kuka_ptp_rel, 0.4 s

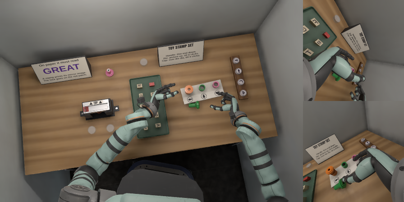R joints 14 39 -24 104 53 -47 95, 493 -166 895, 20 84 -51, 88 -38 -28, 39, tips 12 4 104, 12 75 106, 6 37 63. L joints 12 13 -28 107 24 -41 151, 494 13 960, 52 -84 17, -61 -23 76, 39, tips 13 -4 104, 12 -74 105, 5 -37 62. Torso joints 312. Base. Camera 163 25 2205, 21 5 -98, 17 -99 -2

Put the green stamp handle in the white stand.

R: PTP_REL {A1 6.77, A2 5.43, A3 -8.55, A4 -4.87, A5 11.99, A6 5.71, A7 -19.62}
R: GRIP(39.2)
L: GRIP(38.6)
